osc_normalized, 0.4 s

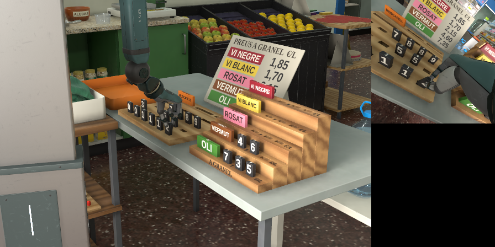R 283 -418 845, 14 -1 -99, 27 -96 5, 1, tips 16 35 124, 16 57 125, 6 44 69. Base. Camera -1323 -152 1398, 93 -18 -33, -20 -98 -1

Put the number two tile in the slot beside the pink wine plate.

[-0.058, -0.021, 0.031, -0.002, 0.021, 0.001, 1.00, 0.000, 0.000, 0.000, 0.000, 0.000, 0.000, -0.001, 0.001, -0.019, 0.000, 0.000, 0.000]
